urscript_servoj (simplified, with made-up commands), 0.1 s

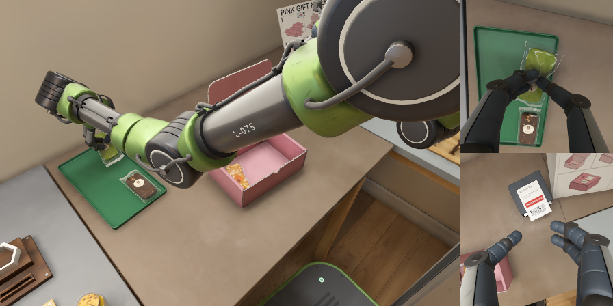R joints 11 3 133 42 -106 103, 506 -228 237, 41 -8 -91, -17 -98 0, 42, tips 0 -30 145, 12 29 146, -12 29 146. L joints 20 37 57 41 -89 77, 705 362 80, 21 4 -98, 18 -98 0, 3, tips 0 9 145, 12 -5 147, -12 -17 146. Torso joints 674. Base. Camera -15 476 692, 55 -43 -72, -61 -79 1
right: servoj([0.1884, 0.0510, 2.3138, 0.7347, -1.8504, 1.7978])
right: rq_move(170)
right: set_thumb([0.000, -0.030, 0.145])
right: set_index([0.012, 0.029, 0.146])
right: set_middle([-0.012, 0.029, 0.146])
left: servoj([0.3443, 0.6390, 0.9913, 0.7209, -1.5573, 1.3481])
left: rq_move(250)
left: set_thumb([0.000, 0.009, 0.145])
left: set_index([0.012, -0.005, 0.147])
left: set_middle([-0.012, -0.017, 0.146])
set_torso([0.674])
set_base([0.000, 0.000, 0.0000])

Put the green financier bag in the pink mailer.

right: servoj([0.1887, 0.0500, 2.3154, 0.7351, -1.8507, 1.7979])
right: rq_move(169)
right: set_index([0.012, 0.029, 0.147])
left: servoj([0.3516, 0.5502, 1.1526, 0.7316, -1.6094, 1.3742])
left: rq_move(255)
left: set_thumb([0.000, 0.006, 0.144])
left: set_index([0.012, -0.002, 0.145])
set_base([0.000, 0.000, 0.0001])
